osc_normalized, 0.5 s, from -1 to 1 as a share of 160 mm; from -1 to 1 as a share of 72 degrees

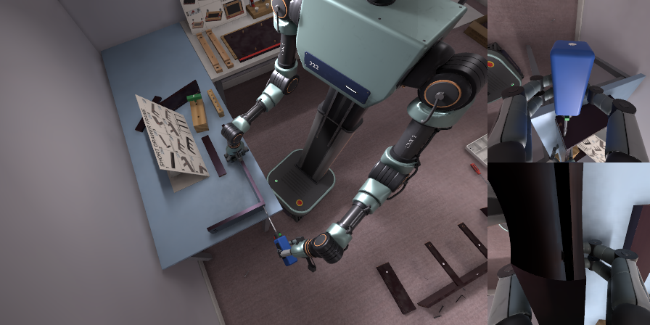R 378 -220 9, 0 0 -100, 95 -30 0, 9, tips 0 -15 129, 12 11 130, -12 11 130. L 525 246 66, 34 -35 -87, 86 -26 44, 35, tips 0 26 145, 12 -26 146, -12 -26 146. Base. Camera 630 217 1043, -23 -35 -91, -74 67 -7

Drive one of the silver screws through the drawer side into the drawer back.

[0.051, -0.007, 0.090, -0.002, -0.008, 0.002, 1.00, 0.000, 0.000, 0.000, 0.000, 0.000, 0.000, 0.000, 0.000, 0.000, 0.006, -0.003, -0.003, 0.000, 0.000, 0.000, 0.68, 0.000, 0.000, 0.000, 0.000, 0.000, 0.000, 0.000, 0.000, 0.000, 0.000, 0.000, 0.000]
